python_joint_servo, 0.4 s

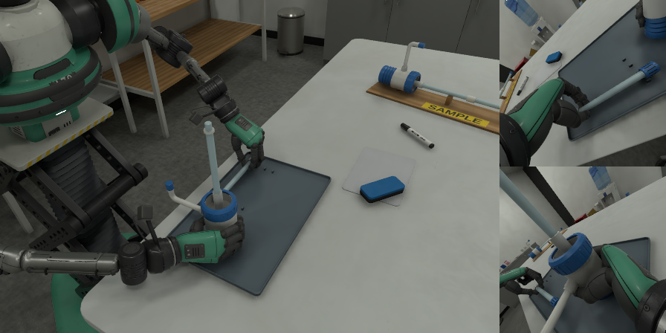R joints 21 24 -35 87 104 -32 -3, 491 34 51, -16 95 -28, 98 18 4, 41, tips 16 19 122, 21 77 124, 5 73 125, -11 79 122, -27 84 109. L joints -4 52 -13 128 21 -64 42, 420 251 28, 1 -1 -100, -100 0 -1, 7, tips 15 -36 124, 24 -58 126, 8 -58 125, -10 -40 58, -22 -41 53. Torso joints 229. Base. Camera 858 -426 667, -42 66 -63, 86 51 -4
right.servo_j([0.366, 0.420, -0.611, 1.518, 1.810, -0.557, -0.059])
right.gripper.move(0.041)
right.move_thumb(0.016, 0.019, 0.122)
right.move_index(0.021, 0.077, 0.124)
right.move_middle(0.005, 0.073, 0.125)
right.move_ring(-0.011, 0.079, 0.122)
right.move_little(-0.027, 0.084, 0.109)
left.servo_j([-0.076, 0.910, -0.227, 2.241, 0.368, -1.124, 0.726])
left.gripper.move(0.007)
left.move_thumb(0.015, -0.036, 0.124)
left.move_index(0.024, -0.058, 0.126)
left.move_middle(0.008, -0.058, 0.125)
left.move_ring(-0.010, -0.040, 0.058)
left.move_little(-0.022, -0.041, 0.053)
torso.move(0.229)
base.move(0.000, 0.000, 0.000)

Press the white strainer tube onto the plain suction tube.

right.servo_j([0.364, 0.415, -0.608, 1.509, 1.814, -0.561, -0.072])
right.gripper.move(0.026)
right.move_thumb(0.019, 0.065, 0.104)
right.move_index(0.020, 0.052, 0.118)
right.move_middle(0.005, 0.064, 0.122)
right.move_ring(-0.011, 0.072, 0.121)
right.move_little(-0.027, 0.081, 0.109)
left.servo_j([0.005, 0.928, -0.135, 2.329, 0.565, -1.235, 0.731])
left.gripper.move(0.000)
left.move_thumb(0.017, -0.057, 0.116)
left.move_index(0.022, -0.044, 0.121)
left.move_middle(0.006, -0.047, 0.121)
left.move_ring(-0.011, -0.043, 0.056)
left.move_little(-0.021, -0.042, 0.052)
